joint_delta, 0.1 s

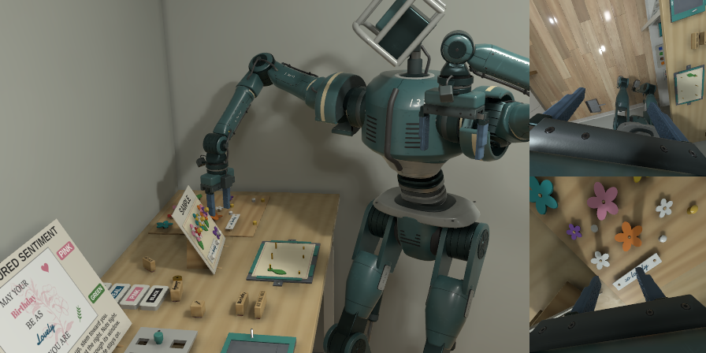R joints 34 108 -72 110 -88 50 89, 246 -536 71, 0 -1 -100, -100 -9 0, 62. L joints 124 60 -84 119 -56 111 -113, 319 239 408, 0 0 -100, 0 -100 0, 110. Torso joints 403. Base. Camera 1506 762 790, -71 -62 -33, -65 76 -4

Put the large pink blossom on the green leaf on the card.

R503477504381567524414500 B500500500
